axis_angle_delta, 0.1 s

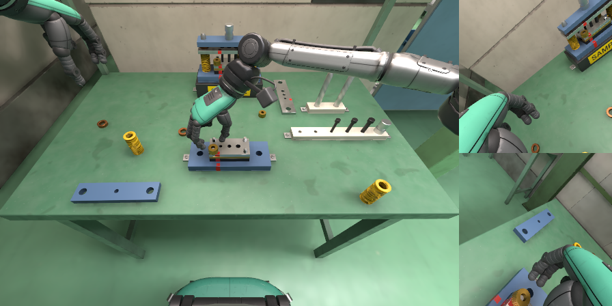R 460 44 101, 1 -1 -100, -29 96 -1, 36, tips 14 22 124, 23 73 125, 6 72 125, -10 40 66, -21 39 59. L 517 287 260, -1 1 -100, -100 0 1, 71, tips 15 -4 124, 24 -89 125, 6 -89 125, -10 -40 66, -21 -39 59. Base. Head 0 44. Camera 139 0 460, 62 0 -79, 0 -100 0

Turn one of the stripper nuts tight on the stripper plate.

right position: 0.0 0.0 0.0; rotation: 0.00 0.00 1.00 18.0; thumb: 0.0 0.0 0.0; index: 0.0 0.0 0.0; middle: 0.0 0.0 0.0; ring: 0.0 -0.1 0.0; little: 0.0 0.0 -0.1
left position: 0.0 0.0 0.0; gripper: 7.0; thumb: 0.0 0.0 0.0; index: 0.0 0.0 0.0; middle: 0.0 0.0 0.0; ring: 0.0 0.0 0.0; little: 0.0 0.0 -0.1
base: 0.0 0.0 0.0
